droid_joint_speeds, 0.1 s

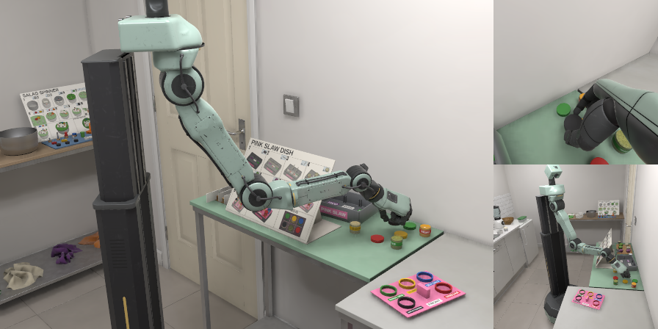R joints -14 24 74 6 -51 36, 755 228 54, 12 48 -87, 97 -24 0, 23, tips 20 26 149, 20 85 150, 8 52 83, -13 49 73. Torso joints 731. Base. Camera 312 -1555 891, -3 94 -33, 100 2 -4

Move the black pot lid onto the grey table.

[0.26, 0.24, -0.39, -0.11, 0.15, 0.16, 0.92, 0.000, 0.000, 0.000, 0.000, 0.000, 0.000, 0.000, 0.000, 0.000, 0.000, 0.000, 0.000, 0.000, 0.000, 0.000, 0.00]
